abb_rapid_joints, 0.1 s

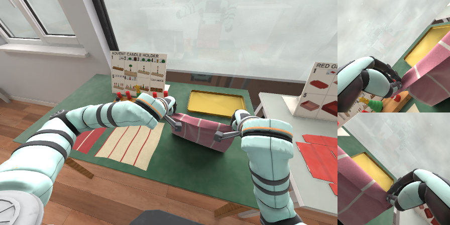R joints 39 8 -21 134 50 -151 92, 466 -114 227, 27 -2 -96, 96 -8 27, 0, tips 14 38 102, 17 49 105, 3 47 104. L joints 62 50 -47 133 68 -119 112, 483 114 227, 27 -2 -96, -96 7 -27, 0, tips 15 -38 102, 20 -49 105, 4 -48 105. Torso joints 223. Base. Head 15 38. Camera 154 23 587, 66 20 -72, 26 -97 -4
T_ROB_R: MoveAbsJ [39.1,8.2,-20.7,133.9,50.4,-151.1,91.6], vmax, fine, tool0;
T_ROB_R: g_MoveTo 0.0;
T_ROB_R: Set_thumb [13.6,38.0,101.8];
T_ROB_R: Set_index [17.4,48.8,104.6];
T_ROB_R: Set_middle [3.0,46.7,103.7];
T_ROB_L: MoveAbsJ [61.7,50.1,-46.6,133.3,67.9,-118.5,111.8], vmax, fine, tool0;
T_ROB_L: g_MoveTo 0.0;
T_ROB_L: Set_thumb [15.1,-38.1,102.0];
T_ROB_L: Set_index [19.7,-48.6,104.6];
T_ROB_L: Set_middle [3.6,-48.4,104.6];
Set_torso [223.2];
Set_base [0.0,0.0,0.0];
Set_head [15.1,37.9];

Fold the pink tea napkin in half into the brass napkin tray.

T_ROB_R: MoveAbsJ [42.6,13.7,-19.8,131.8,50.4,-143.1,88.9], vmax, fine, tool0;
T_ROB_R: Set_thumb [16.2,55.0,93.3];
T_ROB_R: Set_index [16.4,33.7,98.2];
T_ROB_R: Set_middle [3.8,41.5,101.5];
T_ROB_L: MoveAbsJ [63.4,49.0,-46.1,130.8,65.9,-118.0,110.9], vmax, fine, tool0;
T_ROB_L: Set_thumb [16.0,-56.4,92.5];
T_ROB_L: Set_index [16.7,-34.7,98.1];
T_ROB_L: Set_middle [4.0,-41.7,101.2];
Set_base [0.0,-0.1,0.0];
Set_head [15.2,37.9];
